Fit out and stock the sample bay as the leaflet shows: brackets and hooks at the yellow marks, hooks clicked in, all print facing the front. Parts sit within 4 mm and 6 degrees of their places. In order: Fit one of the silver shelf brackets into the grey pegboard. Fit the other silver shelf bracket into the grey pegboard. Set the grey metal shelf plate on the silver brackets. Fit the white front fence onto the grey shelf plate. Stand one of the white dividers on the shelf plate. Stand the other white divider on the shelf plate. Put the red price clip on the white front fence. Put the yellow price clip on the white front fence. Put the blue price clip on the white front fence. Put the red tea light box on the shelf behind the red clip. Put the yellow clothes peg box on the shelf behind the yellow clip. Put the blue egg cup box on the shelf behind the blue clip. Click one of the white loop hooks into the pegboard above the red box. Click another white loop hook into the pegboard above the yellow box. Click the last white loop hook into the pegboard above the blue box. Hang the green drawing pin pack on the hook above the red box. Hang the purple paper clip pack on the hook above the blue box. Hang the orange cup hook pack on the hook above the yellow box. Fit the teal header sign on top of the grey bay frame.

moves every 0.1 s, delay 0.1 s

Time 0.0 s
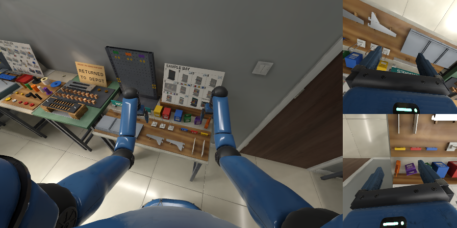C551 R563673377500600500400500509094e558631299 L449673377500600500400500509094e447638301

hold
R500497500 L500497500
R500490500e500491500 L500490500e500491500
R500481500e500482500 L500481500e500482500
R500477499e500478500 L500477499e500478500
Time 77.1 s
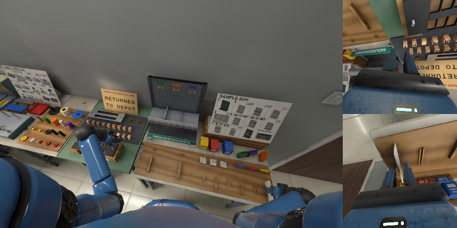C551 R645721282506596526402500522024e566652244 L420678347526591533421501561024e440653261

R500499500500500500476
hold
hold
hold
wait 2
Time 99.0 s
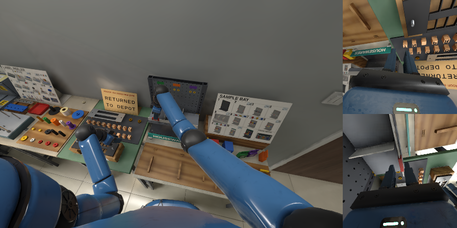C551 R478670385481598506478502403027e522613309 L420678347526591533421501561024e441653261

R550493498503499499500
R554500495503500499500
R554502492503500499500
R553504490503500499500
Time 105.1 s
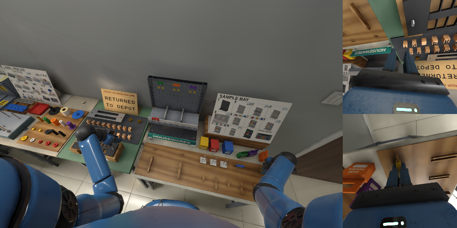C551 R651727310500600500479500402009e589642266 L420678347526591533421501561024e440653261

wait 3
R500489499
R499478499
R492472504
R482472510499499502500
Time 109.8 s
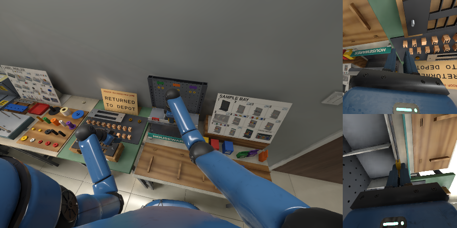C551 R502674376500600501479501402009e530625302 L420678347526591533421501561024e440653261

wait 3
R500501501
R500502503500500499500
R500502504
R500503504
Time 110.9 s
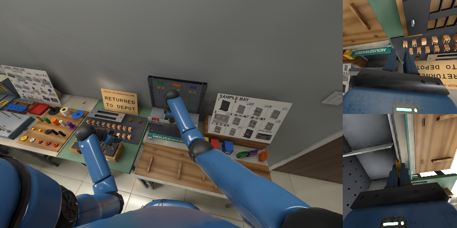C551 R502677378500600501479501402009e530624303 L420678347526591533421501561024e440653261

R500505500
R500506500
R500506500
R500505499
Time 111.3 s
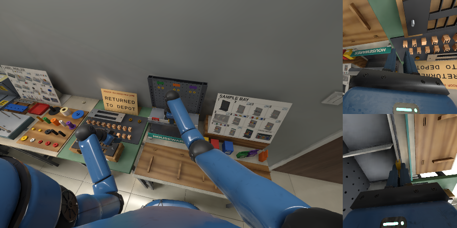C551 R502679378500600501479501402009e530624303 L420678347526591533421501561024e440653261

R500504499
hold
R500501500
hold
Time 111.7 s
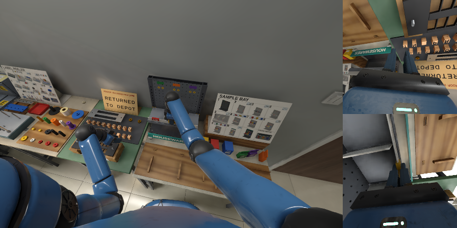C551 R502681378500600501479501402009e530624303 L420678347526591533421501561024e440653261

hold
R500501500500500500518
hold
hold
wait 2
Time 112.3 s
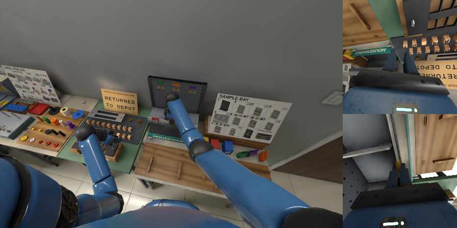C551 R502681378500600501479501402009e530624303 L420678347526591533421501561024e440653261

hold
hold
hold
R500486500
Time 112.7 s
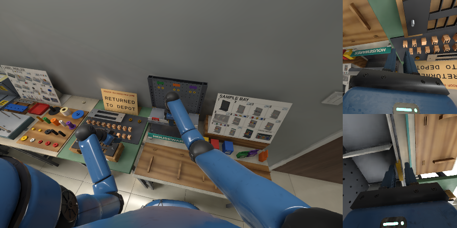C551 R502681378500600501479501402027e530624303 L420678347526591533421501561024e440653261

R502473500
R512468499501501501500
R524471499502501502500
R538481497502500504500
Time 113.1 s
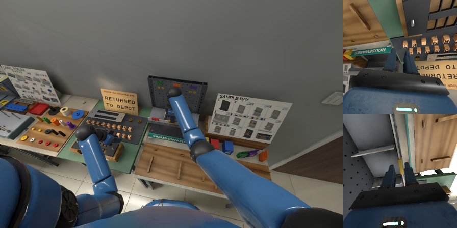C551 R506670378499600502478502402027e531625302 L420678347526591533421501561024e441653261

R548492495503500505500
R553501491503500504500
R552505488503500503500
R550508486503500503500
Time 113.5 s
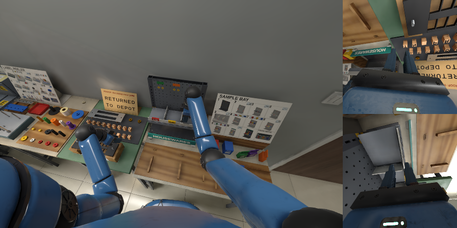C551 R526667375493599507478505403027e542632297 L420678347526591533421501561024e440653261

R549510485502499503500
R548513483501499502500
R547516481500499502500
R546519480499499502500
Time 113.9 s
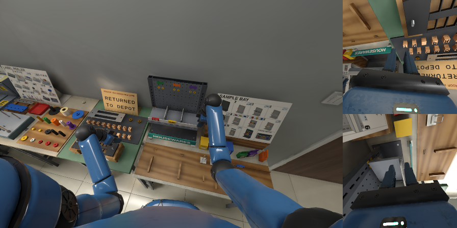C551 R545671368489599510479507403027e553640287 L420678347526591533421501561024e440653261

R544521480498499502500
R542524479497499502500
R541526478496499502500
R540527477496499502500
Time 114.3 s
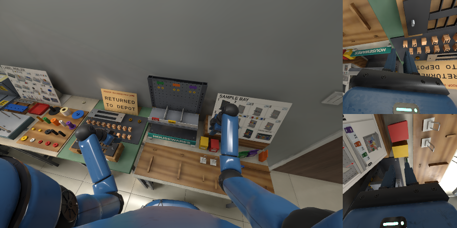C551 R564681359485599507480504402027e560644279 L420678347526591533421501561024e440653261

R538528475496500503500
R537528474496500504500
R536528473497499504500
R536526472498499505500
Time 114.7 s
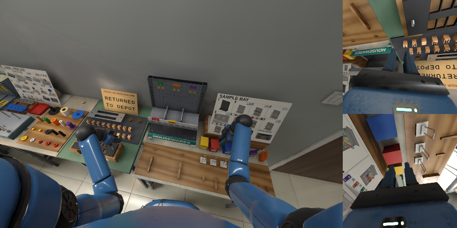C551 R583695347478598500481496402027e566646273 L420678347526591533421501561024e440653261

R535524470499500505500
R535523469500501505500
R535521468501501505500
R535518467503502505500
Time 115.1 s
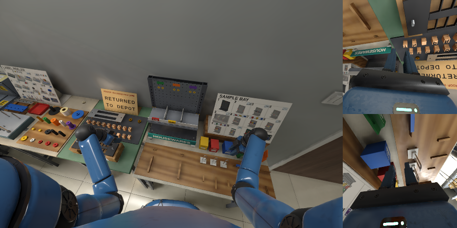C551 R599706333470595500481494402027e571647268 L420678347526591533421501561024e440653261

R533516468504502504500
R524511475504501503500
R515507484503501501500
R509504490501501500500
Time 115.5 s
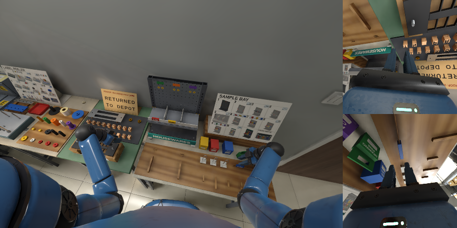C551 R611712321464593506480499402027e575648262 L420678347526591533421501561024e440653262

R505502494
R503501497500500500500
R502501498
hold
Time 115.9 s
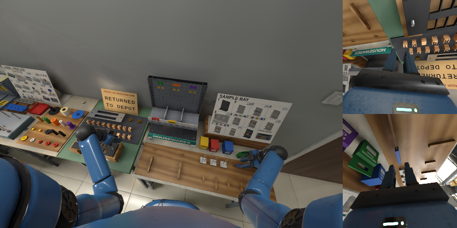C551 R613713318464593507479499402027e576648260 L420678347526591533421501561024e440653261

R501500499
hold
hold
R500499500
hold
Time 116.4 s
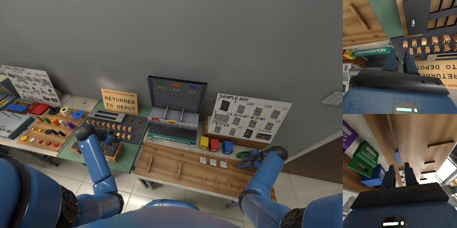C551 R613713318464593507479499402027e576648260 L420678347526591533421501561024e440653261

R500500500501500501500
hold
R500499500500500500500
R500499500
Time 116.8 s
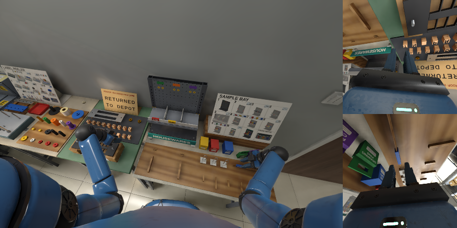C551 R613713318463593508479500402027e576648260 L420678347526591533421501561024e440653261

R500501500
R500510500
R500518500500499500500
R500522500
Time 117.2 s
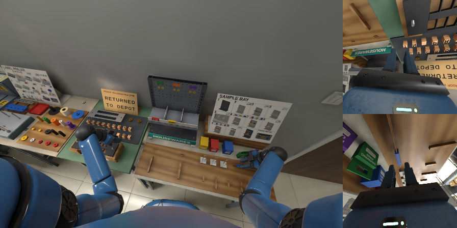C551 R613716318463593507479500402027e576648261 L420678347526591533421501561024e440653261

R500522500
R500518499
R500512500
R500506500
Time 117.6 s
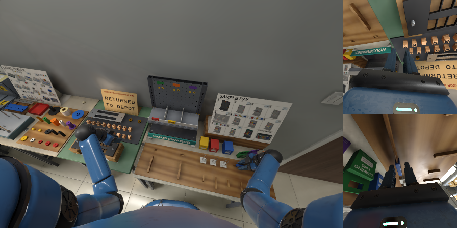C551 R613724318463593507480499402027e578647262 L420678347526591533421501561024e440653261

hold
hold
R500500500500499500473
hold
hold
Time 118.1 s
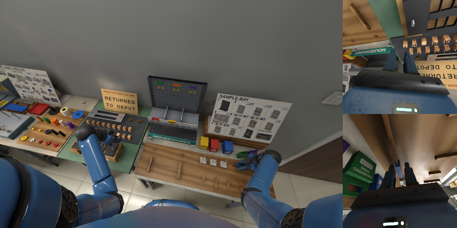C551 R613726318463593507480500402027e579647263 L420678347526591533421501561024e440653261

hold
hold
hold
R500500498500500500500
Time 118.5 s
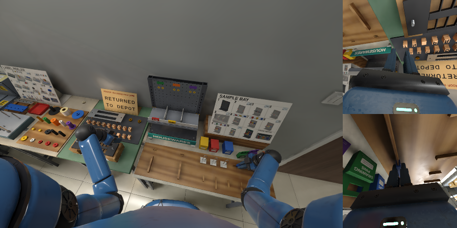C551 R613725318463593507480500402009e579647263 L420678347526591533421501561024e440653261

hold
hold
R499489499
R498478499
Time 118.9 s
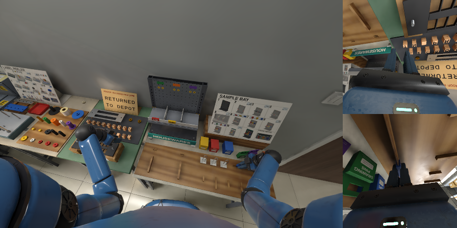C551 R614725318463593507480500402009e579647262 L420678347526591533421501561024e440653261

R494470503
R487468508
R475470516499499501500
R466474523498498502500
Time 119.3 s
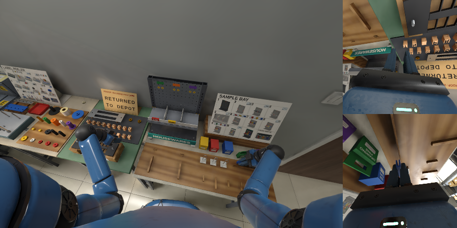C551 R609712321464593507480500402009e575648261 L420678347526591533421501561024e440653262

R462478527
R462479528500499501500
R462478526
R462475525
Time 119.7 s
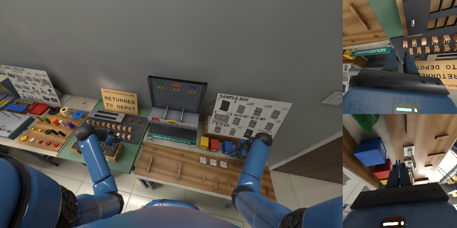C551 R593702332463593504483498402009e570649263 L420678347526591533421501561024e440653261

R464473524502500500500
R465471524503500500500
R465469523503500500500
R465468521503500500500
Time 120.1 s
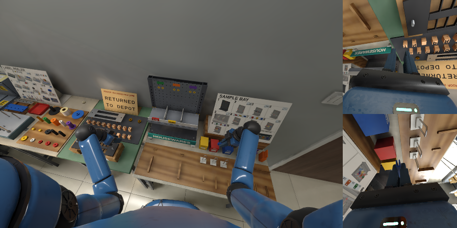C551 R577690344463593507483501402009e567648267 L420678347526591533421501561024e440653261

R465469520504501500500
R464470520503501500500
R462472520502501501500
R460475520502501501500
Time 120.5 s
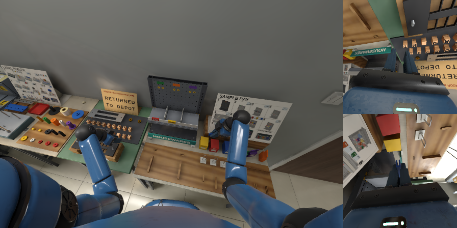C551 R561677353464593512482505402009e563647272 L420678347526591533421501561024e440653261

R458482522501501501500
R457490524499501501500
R457498523498501501500
R460504521497501500500
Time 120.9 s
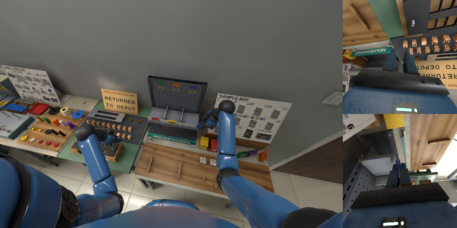C551 R545670362464592512480505402009e558644280 L420678347526591533421501561024e440653261

R470505515497501500500
R480504510
R489503505499501500500
R494502502
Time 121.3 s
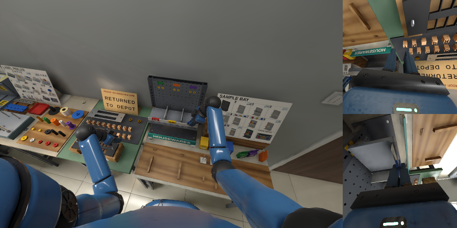C551 R532672369464593509479501402009e554640287 L420678347526591533421501561024e440653261

R497501501
R497500501
hold
R499500501
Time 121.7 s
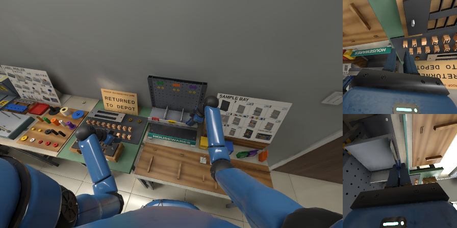C551 R529673370464593509478501402009e552640288 L420678347526591533421501561024e440653261

hold
hold
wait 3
R500500501
R500502502
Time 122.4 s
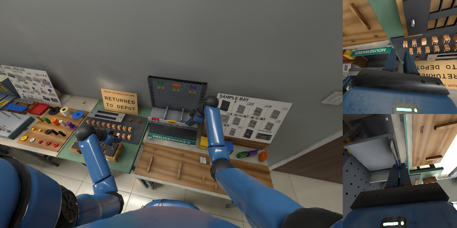C551 R529673370464593509478501402009e552640288 L420678347526591533421501561024e440653261

R500503504
R500503504
R500504502
R500505500
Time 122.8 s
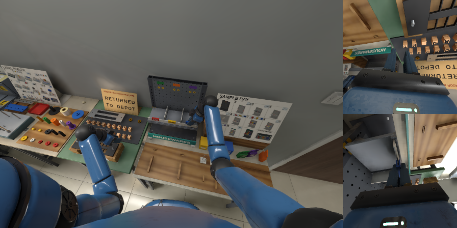C551 R529674372464593509478501402009e552639289 L420678347526591533421501561024e440653261

R500505499
R500505500
R500506500
R500505500
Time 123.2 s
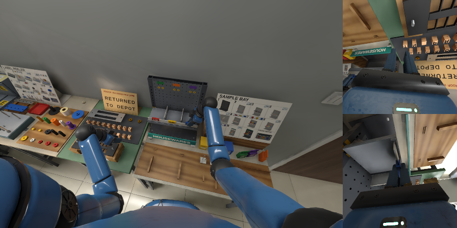C551 R529677372464593509478501402009e552639289 L420678347526591533421501561024e440653261

R500505499
R500505500
R500504500
hold
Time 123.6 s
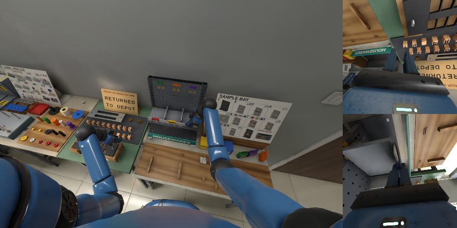C551 R529679372464593509478501402009e552640288 L420678347526591533421501561024e440653261

hold
R500500500500500500518
hold
hold
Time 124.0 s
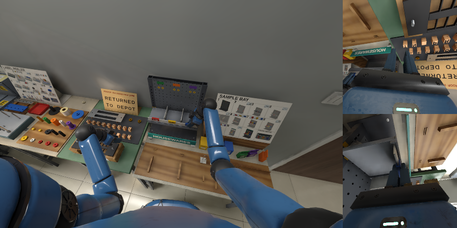C551 R529679372464593509478501402009e552640288 L420678347526591533421501561024e440653261

hold
hold
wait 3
R500487500500500500540
R501474499500500500540
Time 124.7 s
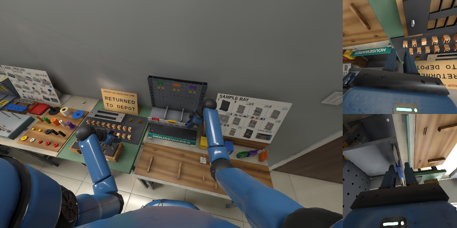C551 R529680372464593509478501402027e552640288 L420678347526591533421501561024e440653261

R505470497500504500540
R509475495500509500531
R513487492500513499500
R516499491500516499500
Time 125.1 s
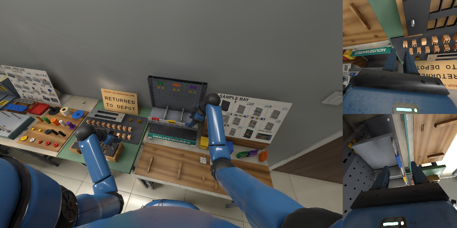C551 R531668371465593511472501404066e553640288 L420678347526591533421501561024e440653261

R518507490500518500500
R518511490500518500500
R517513490500518500500
R518514490500518500500
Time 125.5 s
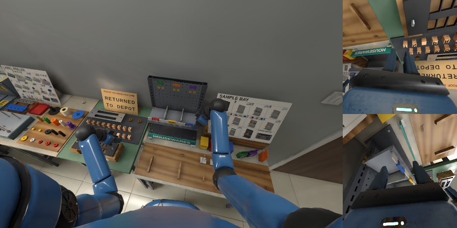C551 R538670366469593520448501415068e555644280 L420678347526591533421501561024e440653261

R518515490500517500500
R518517490500517500500
R519520491500518500500
R520522491499518500500
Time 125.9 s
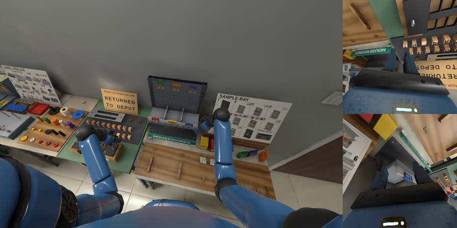C551 R546677362476593528427501432068e556648270 L420678347526591533421501561024e440653261

R520522491499518500500
R521523492499518500500
R521523493499518500500
R522523494499518499500
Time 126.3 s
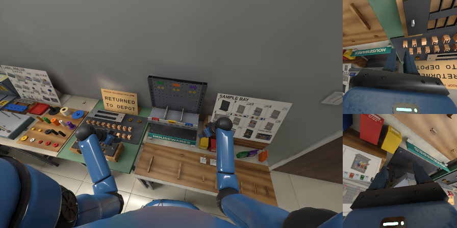C551 R555687358484593532411500455068e556651262 L420678347526591533421501561024e440653261

R522522495499517499500
R522521494499517500500
R523519495499518500500
R523518495500518500500
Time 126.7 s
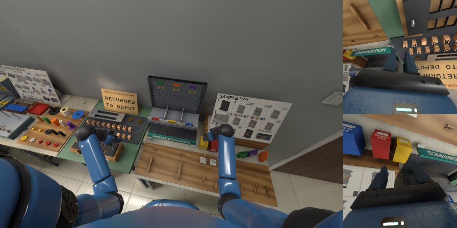C551 R565697356493594534402500480068e557652258 L420678347526591533421501561024e440653261

R523518495500517500500
R521516495500516500500
R516511496500513499500
R511508497500509499500
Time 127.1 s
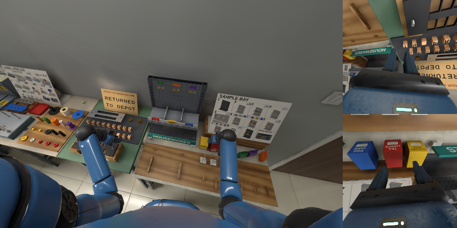C551 R575705353502594534400499506068e557652256 L420678347526591533421501561024e440653261

R507505498500505500500
R503502499501502500500
R502501499500501500500
R501501499500501500500
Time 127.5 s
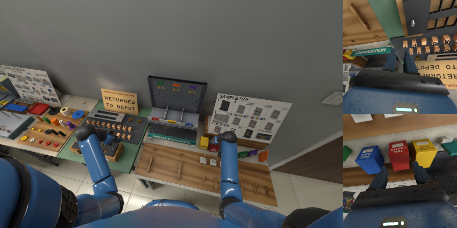C551 R578707352505594534401500516068e557652255 L420678347526591533421501561024e440653261

R501501500500501500500
hold
hold
hold
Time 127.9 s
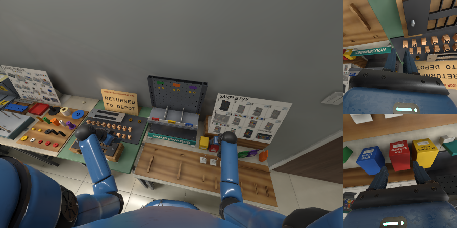C551 R579708352506594534401500517068e557652255 L420678347526591533421501561024e440653261

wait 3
R499513498500501500500
R499526496
R499526497
R500519498
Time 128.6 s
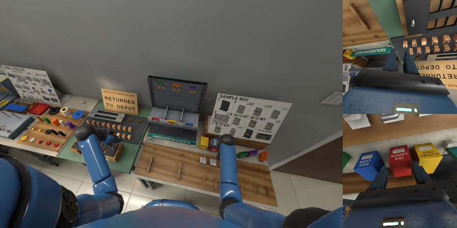C551 R579715351506594533402500518068e557652254 L420678347526591533421501561024e440653261

R500510499
hold
R500500500
hold
R500500500500501500460
R500499500500501500460
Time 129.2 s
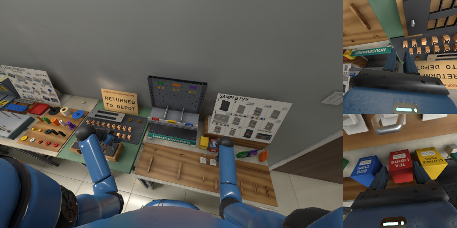C551 R579719351506594534402500518068e557652255 L420678347526591533421501561024e440653261

R500499500500500500460
R500500500500500500460
R500500500500500500490
R500500500500500500490
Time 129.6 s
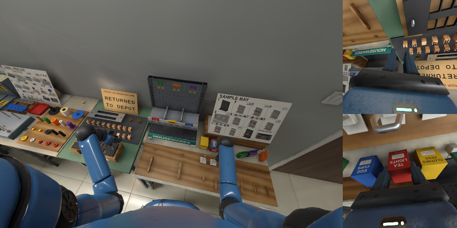C551 R579719351506594534402500518054e557652255 L420678347526591533421501561024e440653261

R500500500500500500490
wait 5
R500488500
R499474500
R497461498499501499500
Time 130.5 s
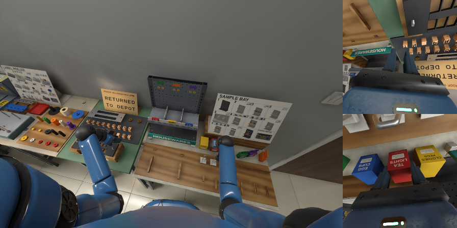C551 R578717351506594534402500518054e557652254 L420678347526591533421501561024e440653261

R494452496499503498500
R490448495499504497500
R487447494499505497500
R484449494499507497500
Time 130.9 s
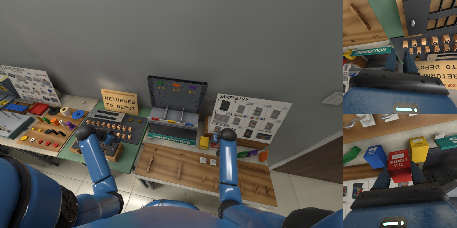C551 R575694349511594532403504523054e556653253 L420678347526591533421501561024e440653261

R480450495500507497500
R475453498501507498500
R470456502502506499500
R463461508503504500500
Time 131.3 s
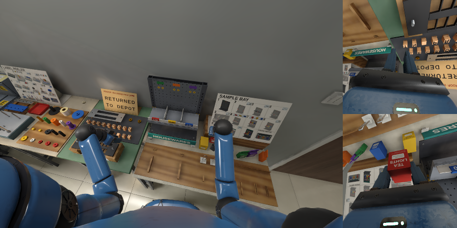C551 R565673348518593531406507533054e554652256 L420678347526591533421501561024e440653261

R458467513503502501500
R456474518503500501500
R454479522503499502500
R453483524503498502500
